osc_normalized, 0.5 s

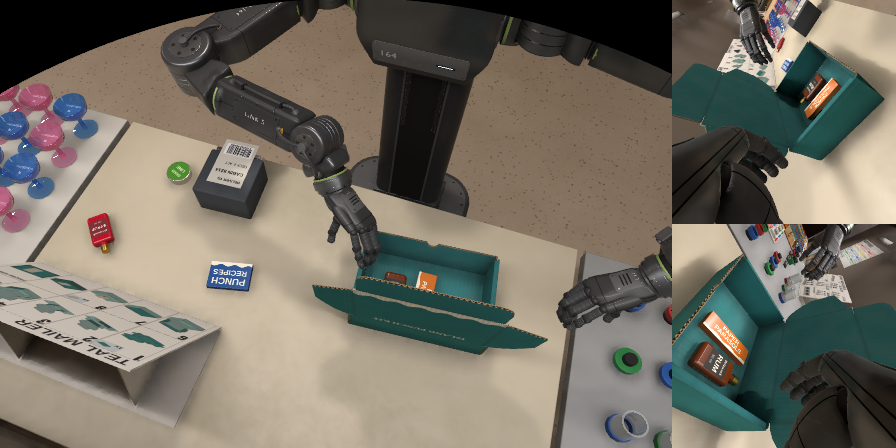R 525 -7 148, 45 -4 -89, 25 96 8, 66, tips 13 0 105, 17 78 106, 3 78 106, -10 79 102, -23 80 90. L 517 393 152, 32 -1 -95, -26 96 -9, 62, tips 13 -3 104, 18 -77 105, 3 -77 105, -10 -77 102, -23 -78 91. Base. Camera 900 115 942, -45 -18 -87, -33 94 -2

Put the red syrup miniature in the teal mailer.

[0.063, -0.529, -0.008, 0.076, 0.039, -0.543, -0.64, 0.000, 0.000, 0.000, 0.000, 0.000, 0.000, 0.000, 0.000, 0.000, 0.000, 0.000, 0.000, 0.000, 0.000, 0.000, -0.001, -0.002, 0.001, 0.000, 0.000, 0.000, -0.54, 0.000, 0.000, 0.000, 0.000, 0.000, 0.000, 0.000, 0.000, 0.000, 0.000, 0.000, 0.000, 0.000, 0.000, 0.000, 0.000, 0.000, 0.000]
